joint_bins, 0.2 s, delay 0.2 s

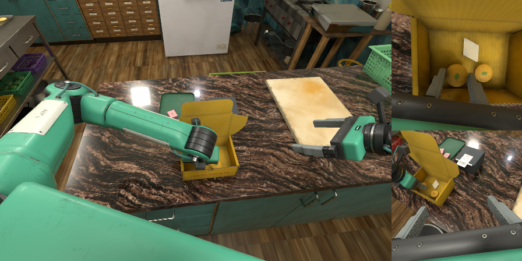R joints 39 62 -37 130 -99 58 -5, 506 -178 1174, 37 67 -64, 87 -50 -1, 110. L joints 69 34 -97 124 -131 89 108, 457 104 976, 28 7 -96, 25 -97 0, 41. Torso joints 786. Base. Head 17 51. Camera 128 21 1571, 60 18 -78, 29 -96 0

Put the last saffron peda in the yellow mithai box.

128 128 128 128 128 128 128 255 126 127 127 125 125 126 128 89 128 128 128 128 128 128
